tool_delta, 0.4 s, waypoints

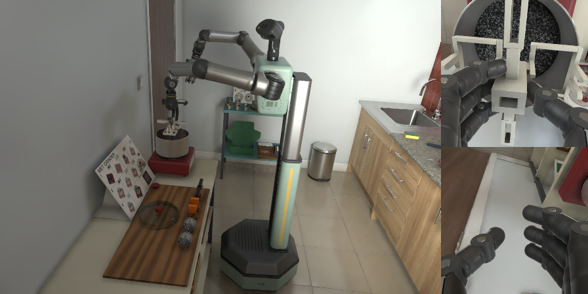R -187 550 2211, -27 96 -8, 24 -1 -97, 19, tips 0 -19 145, 23 17 147, 0 18 147, -23 17 146. L -254 701 1819, 0 100 6, -10 6 -99, 24, tips 0 18 143, 23 -16 145, 0 -24 147, -23 -15 145. Base. Camera 1016, 2 43 90, 100 -5 0

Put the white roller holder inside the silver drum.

R501499501500500500501t500500500i500500500m500500500r500500500 L500501556502499499486t500474487i500511496m500523492r500511496 B500500500
